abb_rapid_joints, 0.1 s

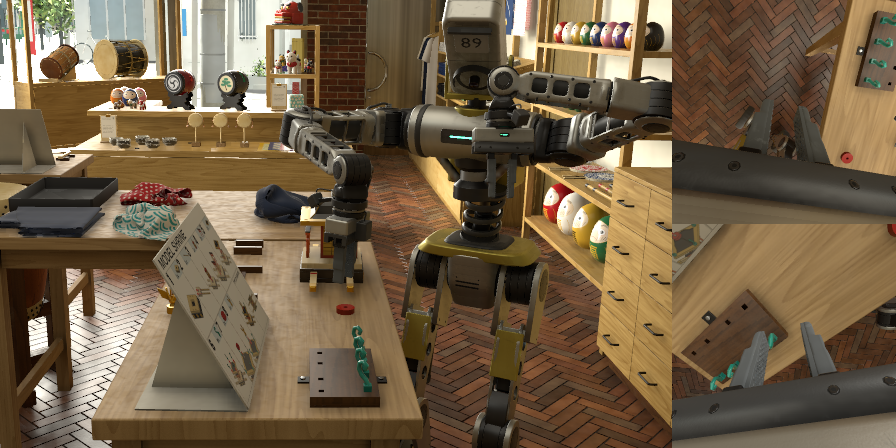R joints 95 19 -102 75 -86 83 -38, 524 -95 160, 2 -6 -100, -100 -5 -2, 36. L joints 119 45 -92 121 -78 98 -80, 379 167 328, 23 11 -97, 43 -90 0, 24. Torso joints 434. Base. Camera 1866 585 640, -86 -45 -24, -47 88 2
T_ROB_R: MoveAbsJ [94.9,19.4,-101.8,74.5,-85.7,83.4,-38.4], vmax, fine, tool0;
T_ROB_R: g_MoveTo 36.0;
T_ROB_L: MoveAbsJ [118.6,44.9,-92.1,120.8,-78.0,98.0,-79.7], vmax, fine, tool0;
T_ROB_L: g_MoveTo 23.8;
Set_torso [434.5];
Set_base [0.0,0.0,0.0];

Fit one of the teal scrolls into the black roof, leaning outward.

T_ROB_R: MoveAbsJ [90.5,11.4,-101.4,61.6,-85.3,80.9,-32.1], vmax, fine, tool0;
Set_base [-0.2,0.1,0.0];
